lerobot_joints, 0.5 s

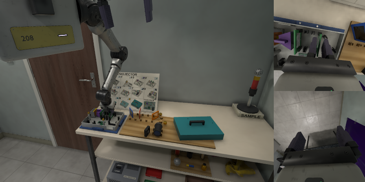R joints 100 14 -81 104 -81 91 -23, 437 51 651, 5 14 -99, 91 40 11, 94. L joints -23 51 -65 106 0 -77 8, -27 350 74, -17 41 -90, 92 39 0, 18. Torso joints 692. Base. Camera 702 -264 640, -56 72 -41, 80 60 -4
{"right_j1.pos": 99.7, "right_j2.pos": 14.0, "right_j3.pos": -81.0, "right_j4.pos": 103.8, "right_j5.pos": -81.4, "right_j6.pos": 90.7, "right_j7.pos": -22.6, "right_grip.pos": 100, "left_j1.pos": -22.8, "left_j2.pos": 51.0, "left_j3.pos": -65.3, "left_j4.pos": 105.6, "left_j5.pos": 0.4, "left_j6.pos": -77.4, "left_j7.pos": 8.0, "left_grip.pos": 19, "t1.pos": 692.0, "forward.pos": 0.0, "left.pos": 0.0, "turn_left.pos": 0.0}

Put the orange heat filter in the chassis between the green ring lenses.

{"right_j1.pos": 99.7, "right_j2.pos": 14.0, "right_j3.pos": -81.0, "right_j4.pos": 103.8, "right_j5.pos": -81.4, "right_j6.pos": 90.7, "right_j7.pos": -22.7, "right_grip.pos": 100, "left_j1.pos": -23.5, "left_j2.pos": 54.9, "left_j3.pos": -64.8, "left_j4.pos": 113.0, "left_j5.pos": 1.0, "left_j6.pos": -81.0, "left_j7.pos": 7.7, "left_grip.pos": 19, "t1.pos": 692.0, "forward.pos": -0.2, "left.pos": -0.1, "turn_left.pos": 0.0}
